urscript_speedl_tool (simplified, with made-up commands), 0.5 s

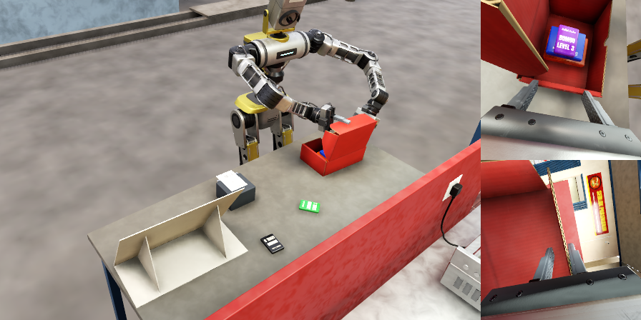R 480 889 1487, 77 -4 -63, -3 -100 3, 28. L 576 1024 1625, -43 86 -28, -54 0 84, 85. Base. Camera 1117, 2 59 81, 100 -3 0

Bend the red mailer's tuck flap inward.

right: speedl(in_tool([0.037, 0.074, -0.083, 0.98, -0.06, 0.28]), a=5)
right: rq_move(157)
left: speedl(in_tool([0.000, 0.000, 0.000, 0.00, 0.00, 0.00]), a=5)
left: rq_move(58)
set_base([0.000, 0.000, 0.000])
